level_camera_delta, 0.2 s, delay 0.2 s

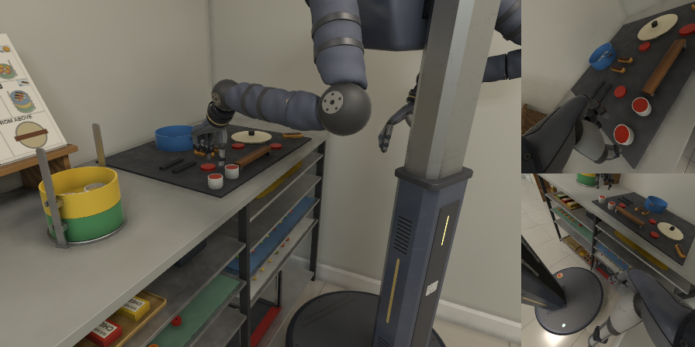R 458 373 1129, 15 92 -36, -97 21 12, 96, tips 15 -12 123, 21 106 124, 4 106 125, -13 107 122, -28 104 102. L -126 361 964, 0 100 0, 58 0 -81, 35, tips 15 -13 125, 15 -81 126, 6 -44 74, -10 -41 66, -22 -39 59. Base. Camera 1253, 0 39 92, 100 0 0

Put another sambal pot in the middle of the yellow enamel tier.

R500500500t500500500i500500500m500500500r500500500l500500500 L499523500499500499500t500500500i500500500r500500500l500500500 B500500500
